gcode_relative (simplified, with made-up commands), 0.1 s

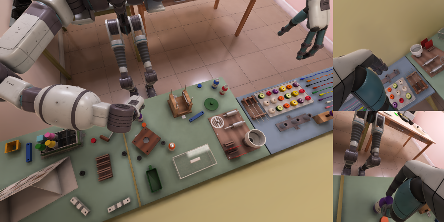R 622 -41 78, 1 -1 -100, -85 52 -1, 11, tips 21 35 153, 23 78 155, 9 56 79. L 599 660 325, 0 0 -100, -100 0 0, 119, tips 22 14 152, 30 -130 154, 6 -130 154. Base. Camera 957 14 767, -41 12 -91, 27 96 0

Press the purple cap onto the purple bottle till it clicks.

T1 G91 G1 X0.0 Y0.0 Z0.0 A0.0 B0.0 C0.0 S12.3
T1 M100 (index) -0.1 1.2 0.0
